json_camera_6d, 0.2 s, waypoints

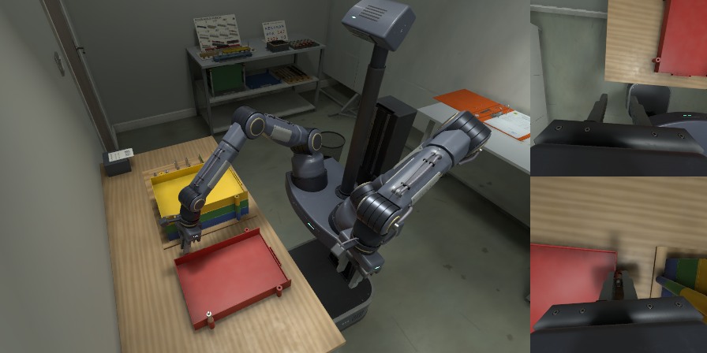R -290 259 1085, -24 84 49, -59 -53 61, 13. L 212 255 773, -13 79 60, -44 -59 68, 40. Base. Camera 977, 0 -76 -65
{"right": {"position": [-0.290, 0.259, 1.085], "rotation": [-0.770, 0.148, -0.621, -0.592, -0.527, 0.610], "gripper": 0.013}, "left": {"position": [0.212, 0.255, 0.773], "rotation": [-0.889, 0.176, -0.422, -0.439, -0.588, 0.680], "gripper": 0.040}, "base": [0.000, 0.000, 0.000]}

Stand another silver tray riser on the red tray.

{"right": {"position": [-0.290, 0.259, 1.086], "rotation": [-0.771, 0.149, -0.620, -0.592, -0.527, 0.609], "gripper": 0.036}, "left": {"position": [0.212, 0.255, 0.773], "rotation": [-0.889, 0.176, -0.422, -0.439, -0.587, 0.680], "gripper": 0.040}, "base": [0.000, 0.000, 0.000]}
